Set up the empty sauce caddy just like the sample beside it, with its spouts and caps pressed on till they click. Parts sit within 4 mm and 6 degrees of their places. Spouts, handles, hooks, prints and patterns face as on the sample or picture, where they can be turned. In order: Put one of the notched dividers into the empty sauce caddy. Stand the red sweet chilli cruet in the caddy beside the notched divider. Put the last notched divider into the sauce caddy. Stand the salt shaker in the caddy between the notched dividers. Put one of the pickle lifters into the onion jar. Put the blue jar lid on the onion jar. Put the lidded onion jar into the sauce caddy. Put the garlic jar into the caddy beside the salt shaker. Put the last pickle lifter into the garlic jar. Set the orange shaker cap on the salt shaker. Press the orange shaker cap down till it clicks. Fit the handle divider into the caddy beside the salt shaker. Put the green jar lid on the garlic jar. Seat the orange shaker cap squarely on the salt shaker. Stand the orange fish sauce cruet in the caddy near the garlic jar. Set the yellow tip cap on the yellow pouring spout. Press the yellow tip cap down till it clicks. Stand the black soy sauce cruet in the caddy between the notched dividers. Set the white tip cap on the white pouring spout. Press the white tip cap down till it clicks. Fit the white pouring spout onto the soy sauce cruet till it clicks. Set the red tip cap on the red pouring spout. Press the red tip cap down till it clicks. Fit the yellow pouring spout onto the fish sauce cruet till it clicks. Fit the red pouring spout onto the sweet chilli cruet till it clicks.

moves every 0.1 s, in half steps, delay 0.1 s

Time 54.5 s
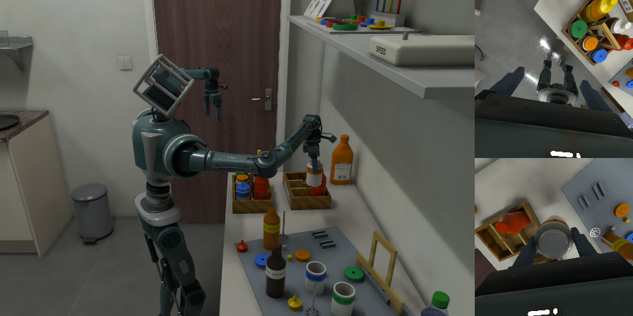C524 R581680631513599498485500401066e525649582 L465644697500600500550500414110e409602746

R488494614500494498500
R486494614502494498500
R482496614502494500500
R480498612500494500500
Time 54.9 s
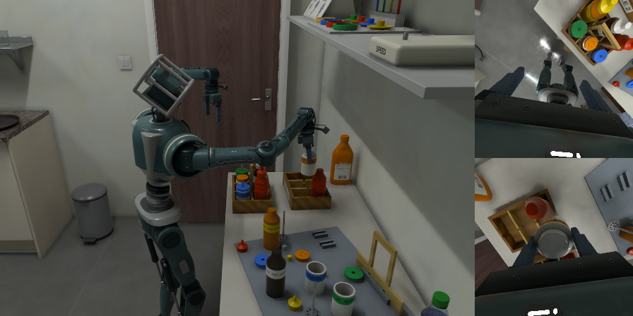C524 R578679655514599499489500401066e524646603 L465644697500600500550500414110e409602746

R478510608
R478526596
R485552564
R495576532
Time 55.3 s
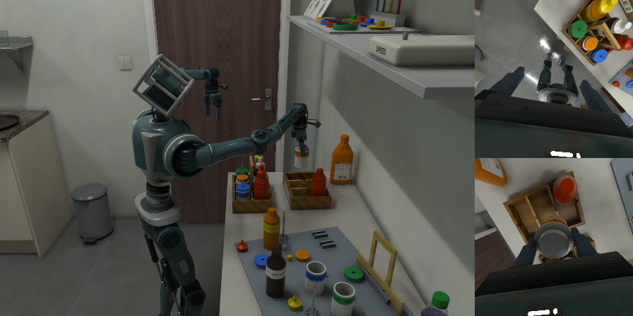C524 R573683677514599499492500400066e517645623 L465644698500600500550500414110e409602746

R500592508
R502596502e502548488
R500576500e502536492
R500548500e500520500
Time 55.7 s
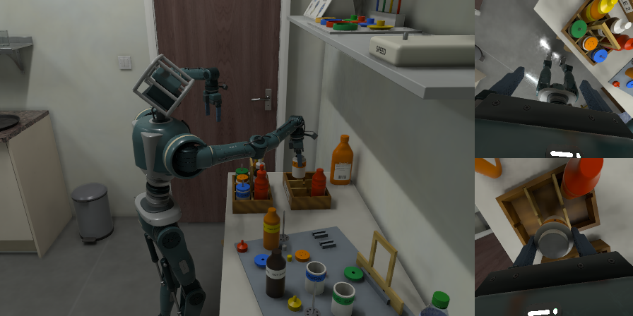C524 R573701679514599499492500400066e517653622 L465644697500600500550500414110e409603746

R500522500
hold
R498498500
hold
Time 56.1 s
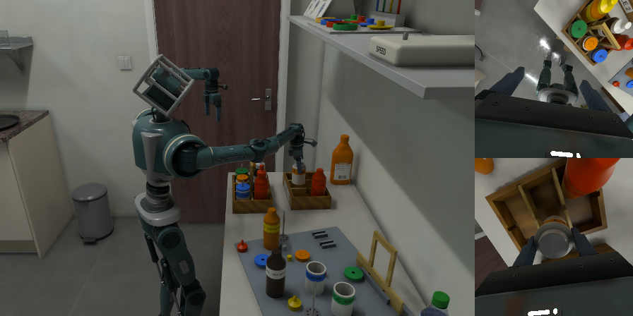C524 R573708679514599499491500400066e517656622 L465644697500600500550500414110e409603746

hold
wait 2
R496508502
R494518502500498500500
R496530502
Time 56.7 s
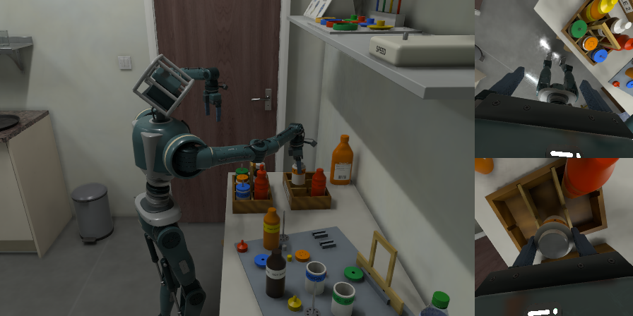C524 R573708680514599499491500400066e517657622 L465644697500600500550500414110e409603746

R500538500
R500544500
R500548500
R500540502
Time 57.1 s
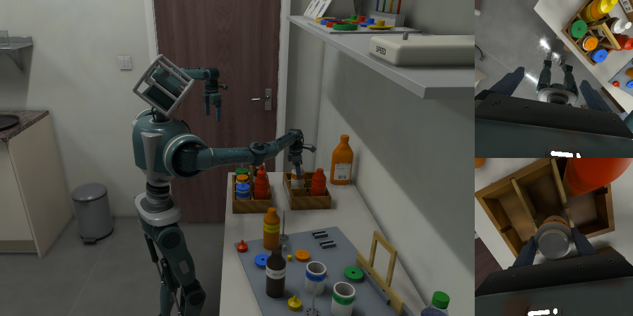C524 R572716680514599499492500400066e516661622 L465644697500600500550500414110e409603746

R498530500
R500518500
R500510500
R500504500
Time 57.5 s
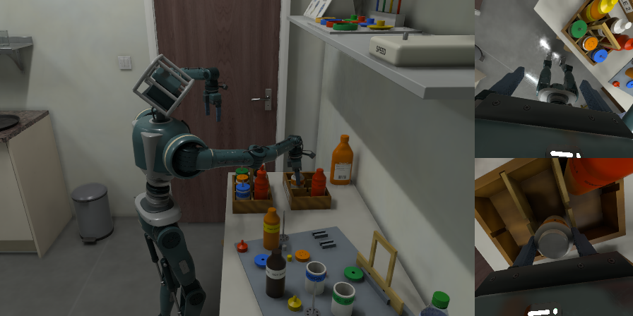C524 R572724680514599499492500400066e515664624 L465644697500600500550500414110e409603746

hold
hold
R500502500500500500510
R500502500500500500508
hold
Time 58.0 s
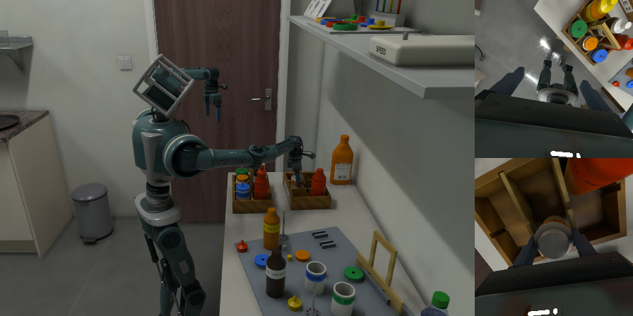C524 R572724680514599499492500400072e515664624 L465644697500600500550500414110e409603746

hold
R498498500
R498486500
R500468500
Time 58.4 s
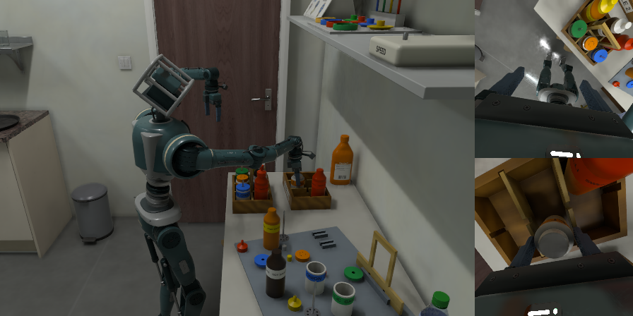C524 R572723680514599499493500400074e515664623 L465644697500600500550500414110e409603746

R502436500
R500412498
R496406486
R489418470500502502500e525470452
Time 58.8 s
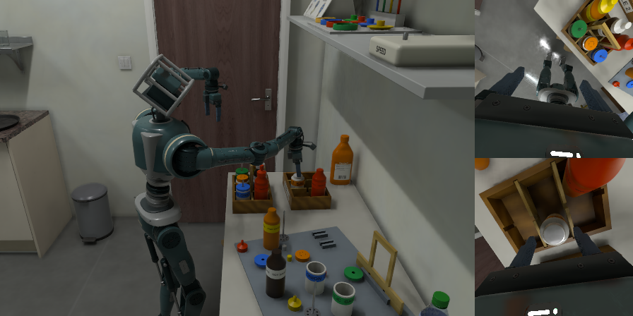C524 R572709680514599499492500400074e517659621 L465644697500600500550500414110e409603746

R483440440500504504500
R474462412500506504460
R470482395500510504460
R468496391500512506460
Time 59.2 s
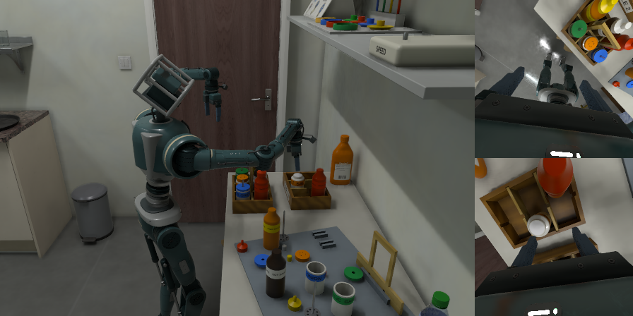C524 R567697662512599499488501401061e524658598 L465644697500600500550500414110e409603746

R466502391500510506465
R466502391500510506500
R466502389500512506500
R468504389500512506500
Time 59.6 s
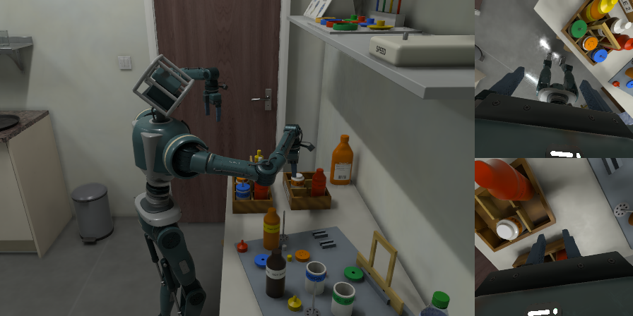C524 R560697639509600499480501402026e523662574 L465644697500600500550500414110e409603746

R468504391500510506500e470496393
R466502391500510506500
R466502391500512508500
R466502391500512508500
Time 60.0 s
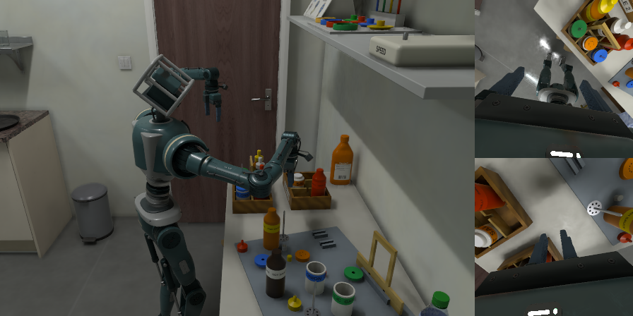C524 R553698615505600499472500404026e515661551 L465644697500600500550500414110e409603746

R468502393502510506500
R468502393502510504500
R468508397500508504500
R472514408500506504500
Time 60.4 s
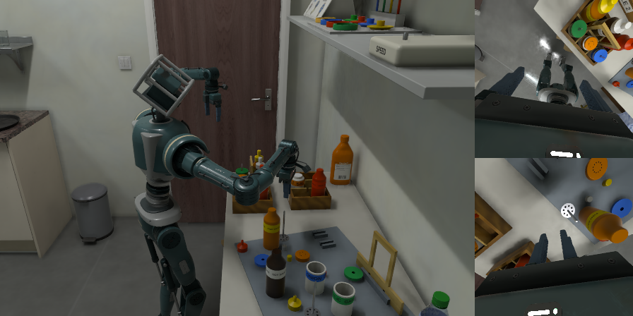C524 R548698595502600500466501406026e505657536 L465644697500600500550500414110e409603746

R483522440
R491526470
R498518490
hold
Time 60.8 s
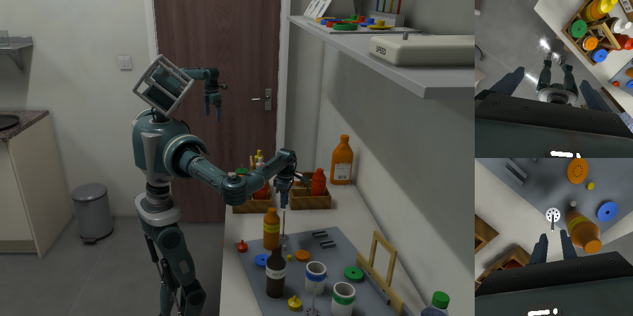C524 R544703583500600500464500407026e494651526 L465644697500600500550500414110e409603746

hold
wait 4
R502512502500500502500
R504524506
R504534504
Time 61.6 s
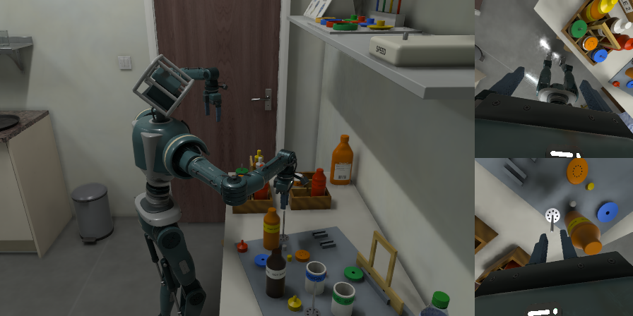C524 R545705584499600500464500407026e495652526 L465644697500600500550500414110e409603746

R502536502
R500532500
R500526500
R500520498
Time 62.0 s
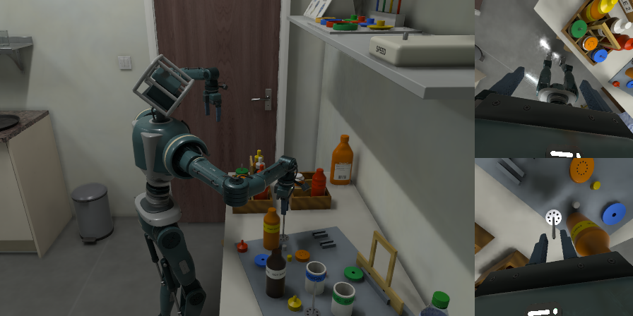C524 R545712584499600500464500407026e496653527 L465644697500600500550500414110e409603746

R500512500
hold
R500502500
R500500500500500500474
